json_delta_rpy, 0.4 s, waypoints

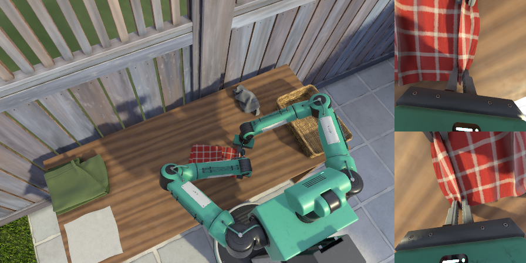R 501 -61 815, -12 10 -99, 65 76 0, 10. L 385 17 815, 11 -8 -99, -64 -77 -1, 12. Base. Camera 75 438 2326, 39 -19 -90, -43 -90 1

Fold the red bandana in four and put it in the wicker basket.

{"right": {"position": {"x": 1.1, "y": 0.8, "z": -2.8}, "rotation": {"roll": 0.1, "pitch": 0.3, "yaw": 0.1}, "grip": 0.00}, "left": {"position": {"x": 1.5, "y": 2.2, "z": -2.6}, "grip": 0.07}, "base": {"forward": 0.0, "left": -0.2, "turn_left": 0.0}}
